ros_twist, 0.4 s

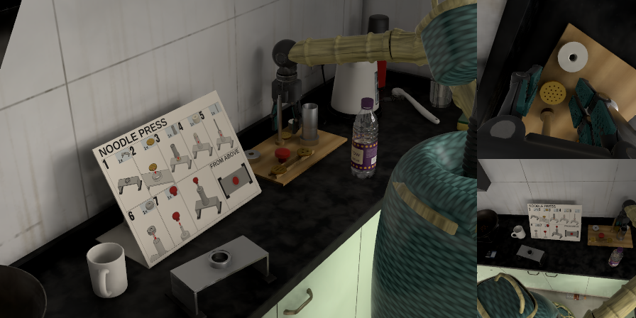R 932 -328 846, 0 0 -100, -88 -48 0, 54. Base. Camera -529 912 1770, 71 -51 -48, -60 -80 -3

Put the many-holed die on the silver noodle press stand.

twist: {linear: {x: -0.002, y: 0.001, z: -0.033}, angular: {x: 0.00, y: 0.00, z: 0.00}}
gripper: {position: 0.054}
cmd_vel: {linear: {x: 0.000, y: 0.000}, angular: {z: 0.000}}
